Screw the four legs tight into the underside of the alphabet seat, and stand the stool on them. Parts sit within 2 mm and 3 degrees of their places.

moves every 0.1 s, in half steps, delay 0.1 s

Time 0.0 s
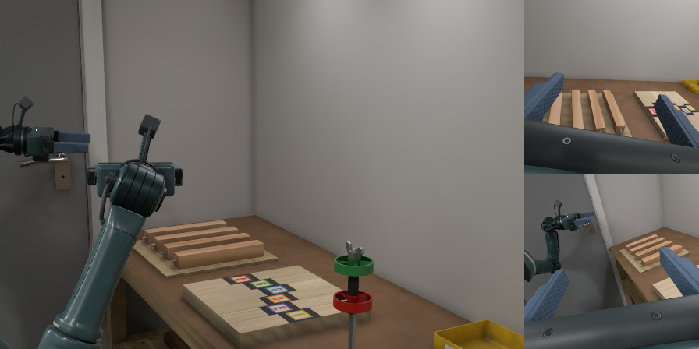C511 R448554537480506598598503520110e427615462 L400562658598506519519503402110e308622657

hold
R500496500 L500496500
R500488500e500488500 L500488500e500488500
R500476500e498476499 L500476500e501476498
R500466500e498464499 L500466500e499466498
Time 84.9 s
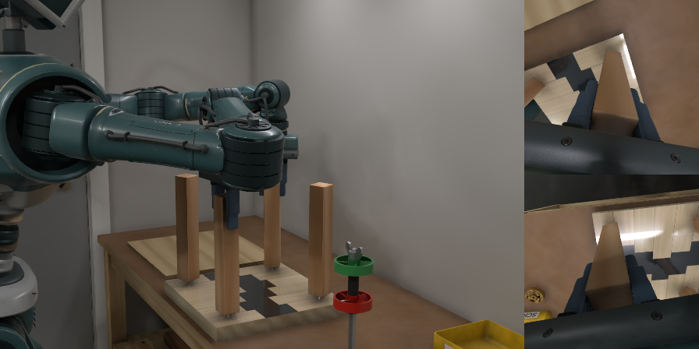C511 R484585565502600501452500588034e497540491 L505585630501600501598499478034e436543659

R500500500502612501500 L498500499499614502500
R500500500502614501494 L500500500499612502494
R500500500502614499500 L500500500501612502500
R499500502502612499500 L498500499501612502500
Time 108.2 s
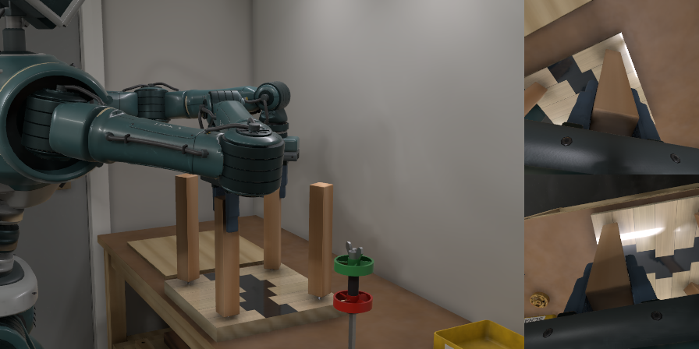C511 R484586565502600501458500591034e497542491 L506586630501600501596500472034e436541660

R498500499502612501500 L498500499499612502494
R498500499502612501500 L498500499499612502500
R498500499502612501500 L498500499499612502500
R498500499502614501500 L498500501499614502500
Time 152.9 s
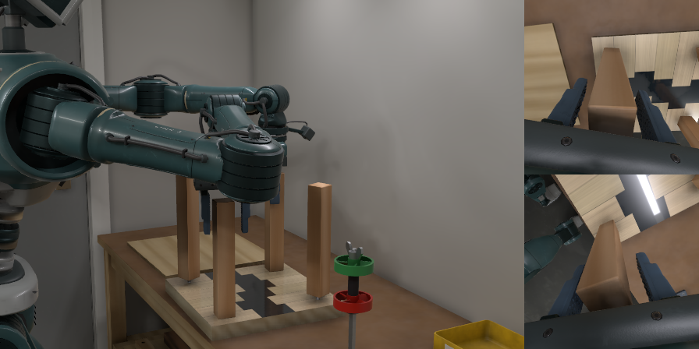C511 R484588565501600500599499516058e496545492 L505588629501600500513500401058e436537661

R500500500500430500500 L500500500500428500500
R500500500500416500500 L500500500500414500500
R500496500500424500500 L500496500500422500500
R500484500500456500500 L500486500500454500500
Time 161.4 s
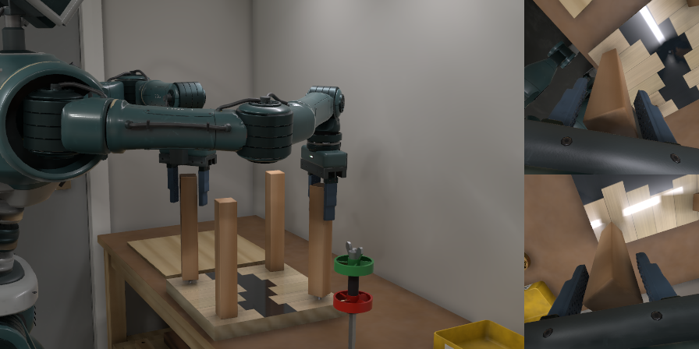C511 R529585588500600501459499591057e501536518 L461586610500600501593500463057e423535675

R500500500500604500500 L500500500500604500500
R500500500500612500500 L500500500500612500500
R500500500500612500500 L500500500500614500500
R500500500500612500500 L500500500499614502500
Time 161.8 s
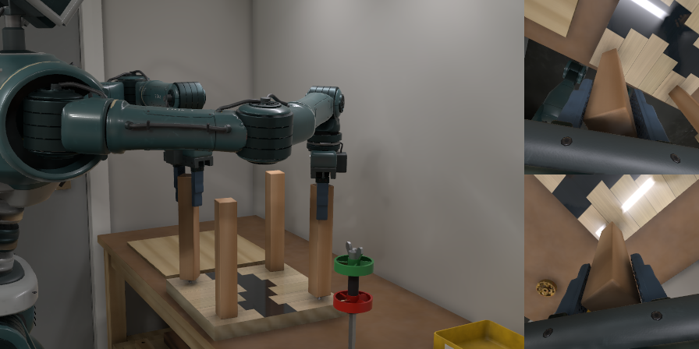C511 R529585588500600501516499599047e501536518 L461586610501600501557500418047e423535675

R500500500500614500500e501492498 L500500500499612502500
R500500500500614500500 L498500499500612500500
R500500500500612500500 L498500501500612500500
R500500500498612499500 L499500502502612501500e499490502
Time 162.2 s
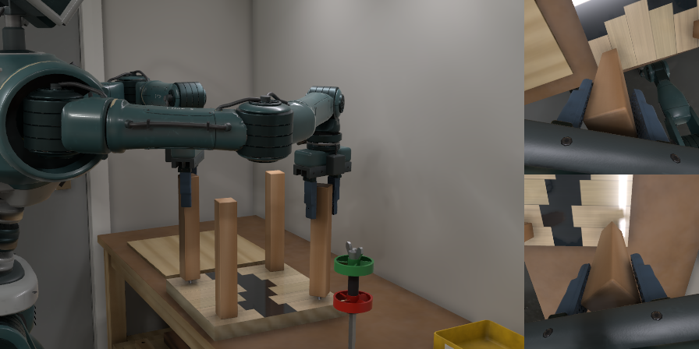C511 R529585588500600501583499555047e501535517 L461586609501600501479501402047e423535675

R500500500498612499500 L499500502501612502500
R500500500500612500500 L500500500502614501500
R501500498500612500500 L500500500502614501500
R500500500498614499500 L500500500502612501500
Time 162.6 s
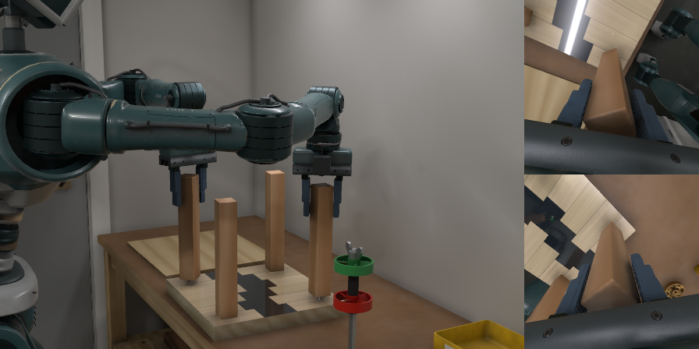C511 R529585588500600501599500488047e501536517 L461586610500600500420500440047e423534675

R500500500498614499500 L499500502500612500500
R500500500498612499500 L499500502500612500500
R501500498498612499500 L500500500502612501500
R502500499498612499500 L500500500502612501500
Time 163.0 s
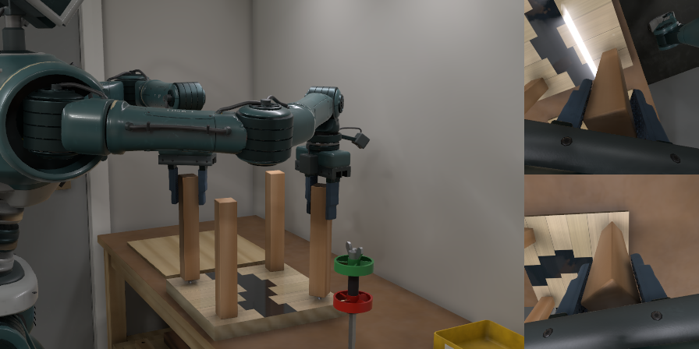C511 R529585588500600501550501413047e501537517 L461586610501600500404501528047e423535675

R502500499498612499500 L499500502502612501500
R500500500498612499500 L499500502500612500500
R500500500498614499500 L500500500502614501500
R500500500498614499500 L502500501502614501500e502490499
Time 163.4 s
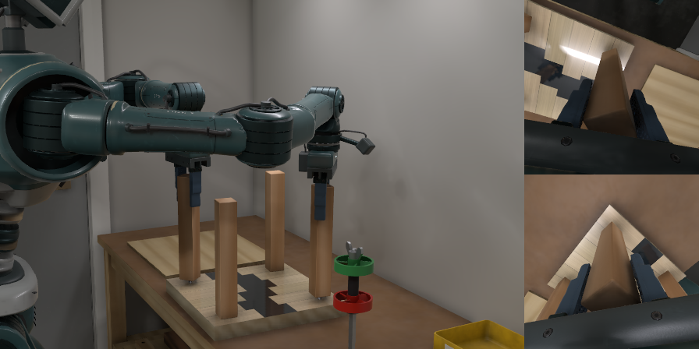C511 R529586588500600501471501404047e501537518 L461586610501600500454500589047e423535675

R501500498498612499500 L502500501502612501500
R500500500498604499500 L499500502500604500500
R500500500500568500500 L500500500500568500500
L500500500
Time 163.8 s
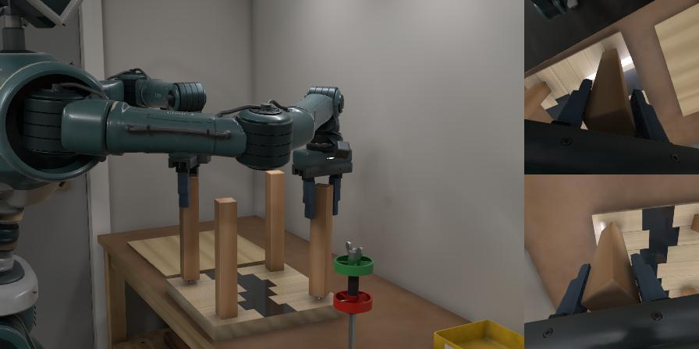C511 R529586588500600501411501454047e501538518 L461586610500600500532500595047e423534675

R501500498500504500500 L500500500502504501500
hold
R500500500500494500512 L500500500500494500511
R500500500498464499500 L500500500502464501500
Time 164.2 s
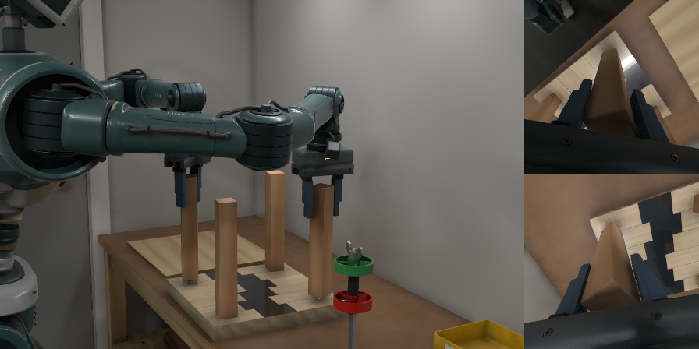C511 R529586588500600501406500465047e501538518 L461586610500600500543500590047e423534675

R500500500498432499500 L500500500502432501500
R500500500500416500500 L500500500500414500500
R500500500502412501500 L500500500500410500500
R500500500500412500500 L500500500500412500500
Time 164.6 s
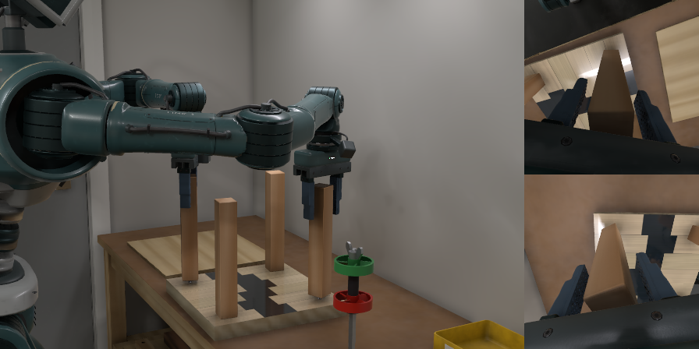C511 R529586588500600501428500431059e501538518 L461586610500600501503499600058e423534675

R500500500500412500500 L500500500500412500500
R500500500500412500500 L500500500501412498500
R500500500500412500500 L500500500501410498500
R500500500500412500500 L500500500500410500500
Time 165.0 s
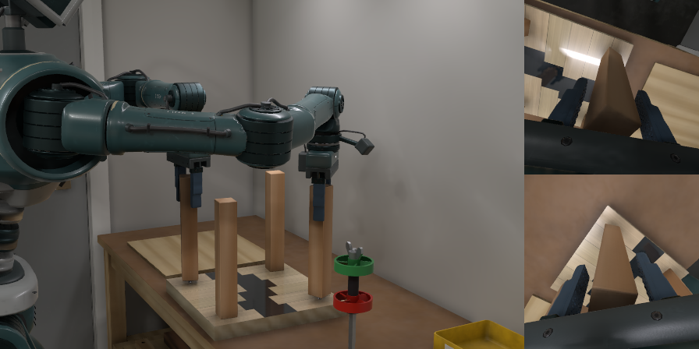C511 R529586588500600501484501401059e501537518 L461586610500600501442500582058e423535675

R499500502500412500500 L500500500500412500500
R499500502502414501500 L500500500500412500500e500494500
R500500500502414501500 L500500500500412500500
R501500498500412500500 L500500500500410500500
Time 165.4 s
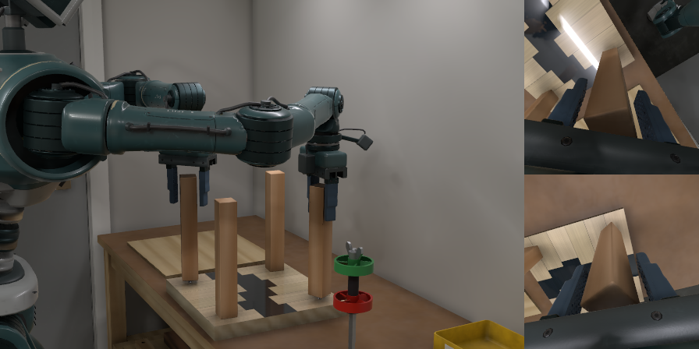C511 R529586588500600501546501411059e501537518 L461586610500600501405500530058e423534675

R500500500500412500500 L500500500500410500500
R499498502500412500500 L500498500500410500500
R500500500500412500500 L500500500500412500500
R500500500500412500500 L500500500500412500500
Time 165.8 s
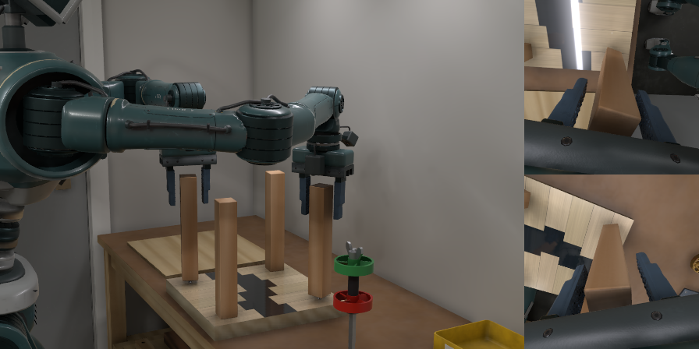C511 R529586588500600501590500456059e501536518 L461586610500600501406500466058e423535675

R500500500502412501500 L500500500500412500500
R500500500502412501500 L500500500500410500500
R501500498500412500500 L500500500500410500500e500496500
R500500500500414500500 L500500500500412500500
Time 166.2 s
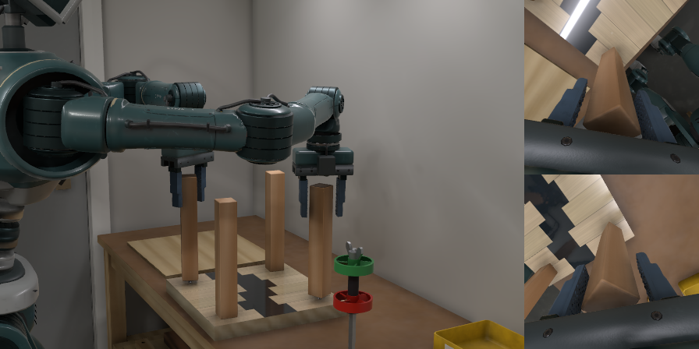C511 R529586588500600501598500519059e501536517 L461586610500600501446501416058e423535675

R500500500500414500500 L500500500500412500500
R500500500500412500500 L500500500500412500500
R500500500500424500472 L500500500502424501472
R500500500500490500500 L500500500502490501500
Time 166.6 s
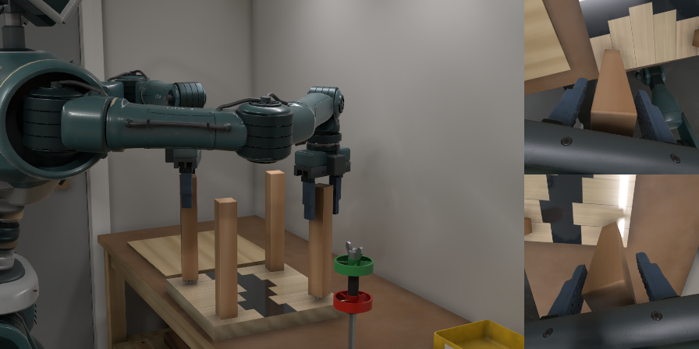C511 R529586588500600501568499573059e501535518 L461586610500600500507500400058e423535675

R500500500500562500500 L500500500500562500500
R500500500500598500500 L500500500500600500500
R500500500500606500500 L500502500500606500500
R500502500500606500500 L499502502500606500500
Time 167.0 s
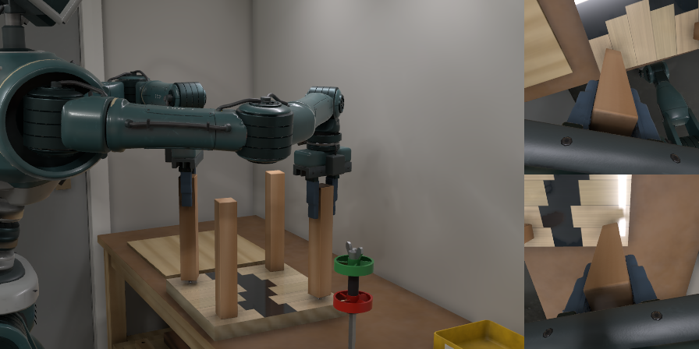C511 R529586588500600501584499554034e501536518 L461586609500600501482501402034e423535675

R500502500500606500500 L499502502500606500500
R500502500500606500494 L499502502500608500494
R502502501500606500500 L500502500500608500500
R502502501500606500500 L500502500502606501500
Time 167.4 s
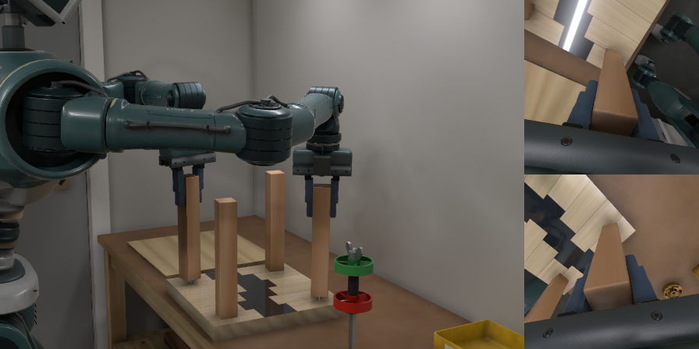C511 R529586588500600501598500480034e501537517 L461586610500600501418501443034e423535675

R502502501498606499500 L500502500502606501500
R502502501498606499500 L501502502500608500500
R502502501498606499500 L501502502500608500500e500492500
R500502500499604498500e501496498 L500502500500606500500
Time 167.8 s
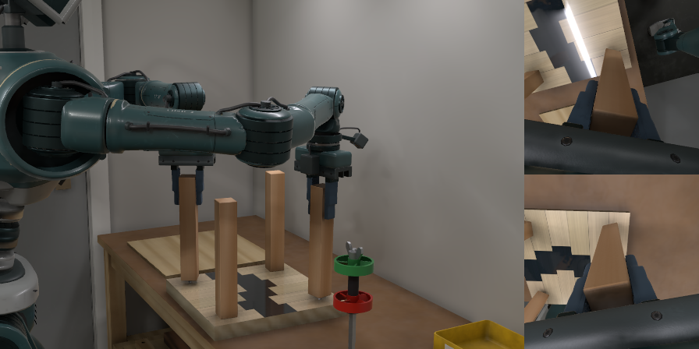C511 R529586588500600501557501418034e501537518 L461586609501600501401500517034e423535675

R501502498499604498500 L500502500502606501500
R502502499498606499500 L500502500502608501500
R502502499498606499500 L501502502499608502500
R502502499498606499500 L501502502499606502500
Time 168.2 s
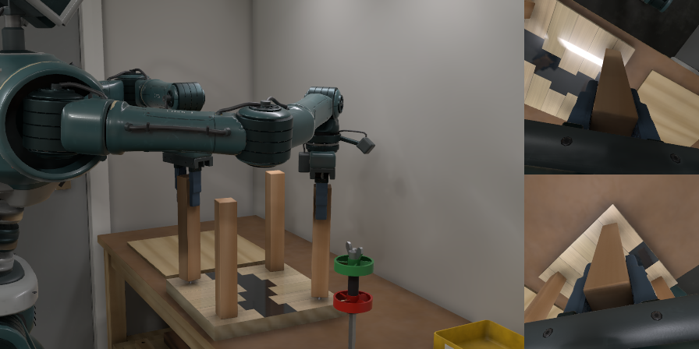C511 R529586588500600501484501401034e501537518 L461586609501600501441500581034e423534675

R502502499498606499500 L500502500502606501500
R502502499498606499500 L500502500502608501500
R501502498498592499524 L500502500502592501524
R501502498498518499500 L501502502500518500500
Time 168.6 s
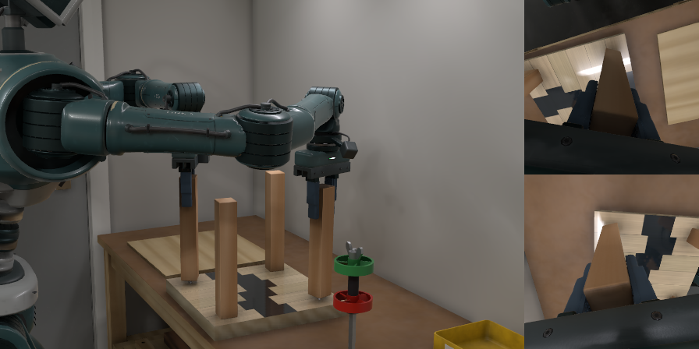C511 R529586588500600501420501440034e501538518 L461586609501600501515499599034e423534675

R501502498498436499500 L502502501502436501500
R499498502500392500500 L500498500500394500500
R499498502500384500500 L500498500500386500500e500496500
R500500500500386500500 L500500500500386500500
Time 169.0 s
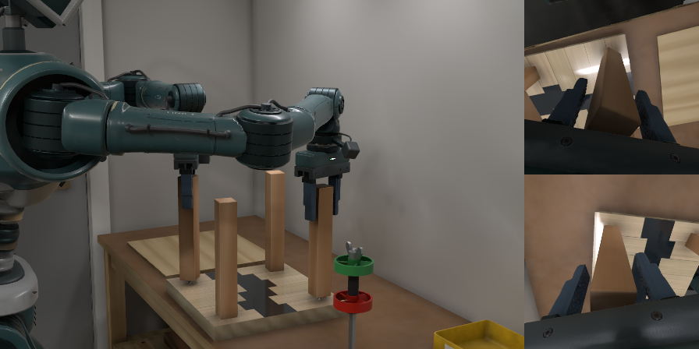C511 R529586588500600501429500430057e501538518 L461586610500600501501499600057e423535675

R500500500500386500500 L501500498500386500500
R500500500502386501500 L500500500500384500500
R500500500502384501500 L500500500500384500500
R500500500500384500500 L500500500500386500500e500498500
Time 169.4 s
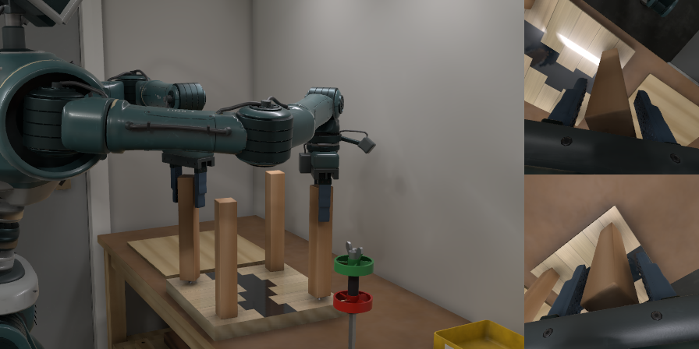C511 R529586588500600501515501401058e501537518 L461586610500600501420500560058e423535675

R500500500500386500500 L500500500500386500500
R499500502502386501500 L500500500500386500500
R500500500502386501500 L500500500500386500500
R500500500500386500500 L500500500500384500500
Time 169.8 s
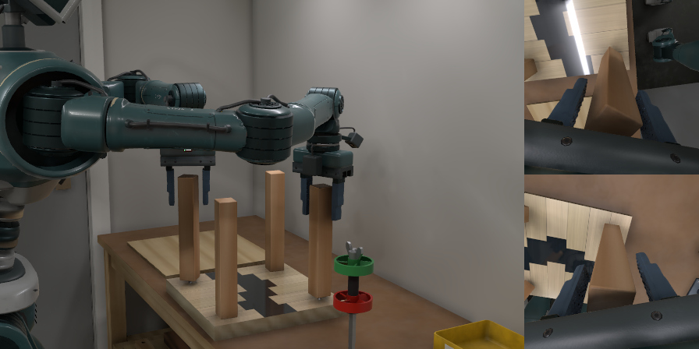C511 R529586588500600501583501445058e501536518 L461586610500600501402500482058e423535675

R500500500501386498500 L500500500502384501500e502494499
R500500500500384500500 L500500500502386501500
R501500498500400500472 L500500500501402498472
R500500500500478500500 L500500500501478498500
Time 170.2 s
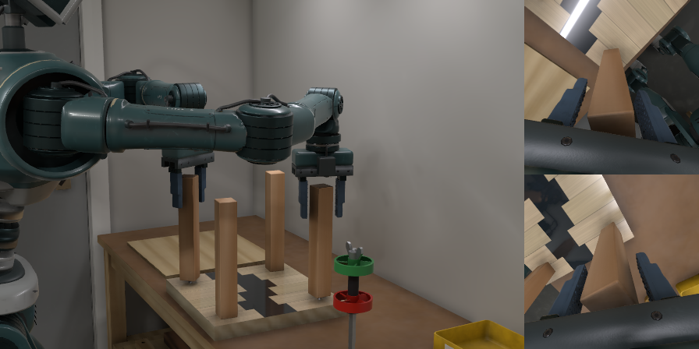C511 R529586588500600501597499524058e501536517 L461586610500600501448501415058e424534675

R500500500500562500500 L500500500500562500500
R500500500500606500500 L500500500499606502500
R500500500500614500500 L500500500500614500500
R502500501500614500500 L500500500500614500500
